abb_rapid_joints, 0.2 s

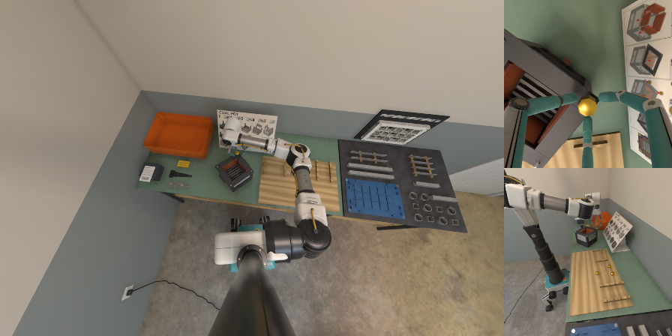R joints 72 12 -84 87 72 -92 123, 583 61 954, 0 0 -100, 65 -76 0, 37, tips 0 -24 200, 22 13 200, -22 12 200. Torso joints 473. Base. Camera 37 -8 1973, 39 -2 -92, -7 -100 0
MoveAbsJ [72.1,12.0,-83.6,86.8,72.2,-91.5,123.1], vmax, fine, tool0;
g_MoveTo 36.9;
Set_thumb [0.0,-24.4,199.8];
Set_index [22.0,12.6,200.0];
Set_middle [-21.7,11.9,199.7];
Set_torso [472.7];
Set_base [0.0,0.0,0.0];

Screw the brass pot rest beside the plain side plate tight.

MoveAbsJ [74.6,12.3,-86.9,86.9,74.8,-89.0,83.8], vmax, fine, tool0;
Set_thumb [0.0,-24.3,199.8];
Set_index [22.0,13.2,199.9];
Set_middle [-21.8,12.1,199.7];
Set_base [0.1,-0.1,0.0];
